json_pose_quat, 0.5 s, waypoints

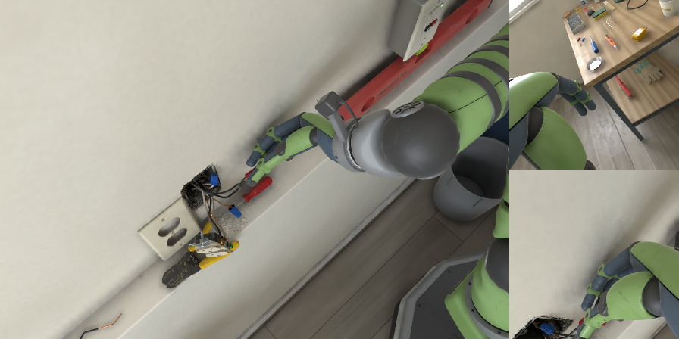R 364 -609 116, 73 -35 -59, -65 -64 -41, 17, tips 15 25 146, 23 57 144, 6 57 144. L 518 -53 126, 0 0 -100, -100 0 0, 118, tips 15 27 141, 23 -110 144, 6 -110 144. Camera 528 -375 688, -25 -37 -89, -75 66 -6
{"right": {"position": [0.364, -0.609, 0.116], "rotation": [0.020, -0.784, 0.423, -0.453], "gripper": 0.017, "thumb": [0.015, 0.025, 0.146], "index": [0.023, 0.057, 0.144], "middle": [0.006, 0.057, 0.144]}, "left": {"position": [0.518, -0.053, 0.126], "rotation": [0.000, 0.707, -0.707, -0.001], "gripper": 0.118, "thumb": [0.015, 0.027, 0.141], "index": [0.023, -0.110, 0.144], "middle": [0.006, -0.110, 0.144]}}

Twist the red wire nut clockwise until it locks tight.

{"right": {"position": [0.362, -0.607, 0.115], "rotation": [-0.240, -0.819, 0.081, -0.515], "gripper": 0.016, "thumb": [0.015, 0.026, 0.146]}}
